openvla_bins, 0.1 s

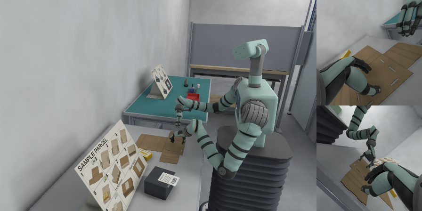R 142 142 1580, -12 99 -3, -20 -6 -98, 14, tips 12 26 105, 18 53 106, 4 53 105. L 127 229 1417, 0 79 62, 95 19 -25, 48, tips 13 -11 105, 17 -71 105, 4 -71 105. Base. Camera 787, 2 -92 -38

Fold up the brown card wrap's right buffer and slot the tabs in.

128 128 128 128 128 128 46 128 128 128 128 128 128 128 128 128 126 127 131 133 125 124 157 128 128 128 128 128 128 128 128 128 128 128 128
